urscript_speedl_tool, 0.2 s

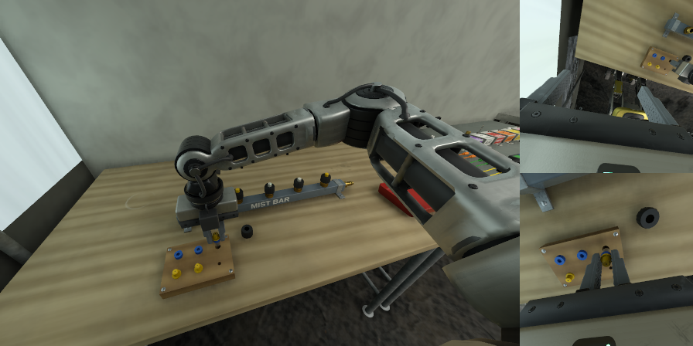R -103 350 250, 0 100 0, 96 0 26, 17. L -398 43 128, 0 100 0, 94 0 35, 110. Base. Head -20 34. Camera 416, 0 57 82, 100 0 0

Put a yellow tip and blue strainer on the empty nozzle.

speedl(in_tool([0.045, -0.009, -0.091, 0.00, 0.00, 0.00]), a=5) # right
rq_move(230) # right
speedl(in_tool([0.000, 0.000, 0.000, 0.00, 0.00, 0.00]), a=5) # left
rq_move(0) # left
set_base([0.000, 0.000, 0.00])
set_head([0.00, 0.00])
